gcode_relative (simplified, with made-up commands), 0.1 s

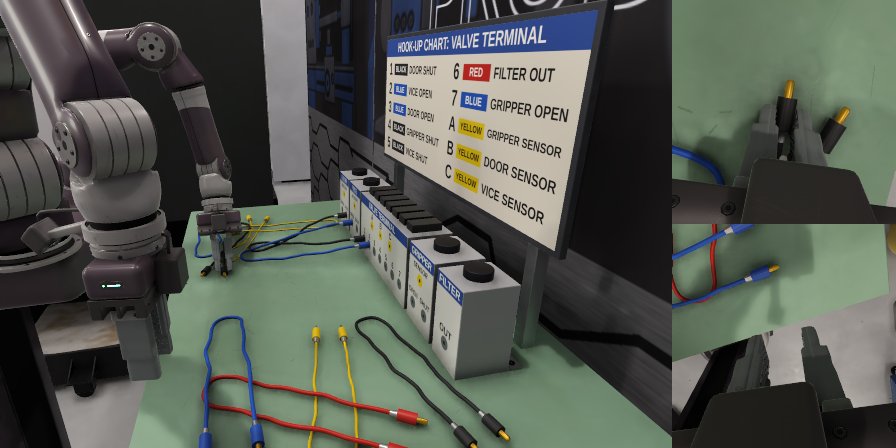R 248 -432 165, 0 0 -100, -18 -98 0, 30. L 312 83 17, 0 -40 -92, -100 -1 0, 15. Base. Camera 345 -841 448, 23 91 -35, 97 -25 -1

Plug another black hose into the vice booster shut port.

T1 G91 G1 X1.0 Y-0.3 Z-0.4
T2 G91 G1 X0.6 Y-0.1 Z11.8 A-0.1 B-0.1 C0.5 S0.4
